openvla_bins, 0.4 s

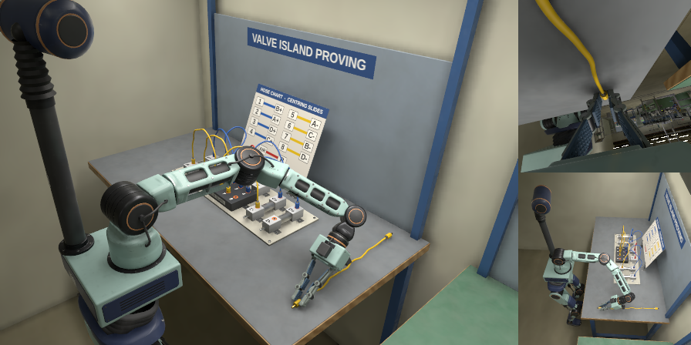R 122 359 1170, -57 81 -16, 69 36 -63, 16. Base. Camera 899, 2 -88 -48

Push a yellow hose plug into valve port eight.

128 123 125 131 129 126 0 128 128 128
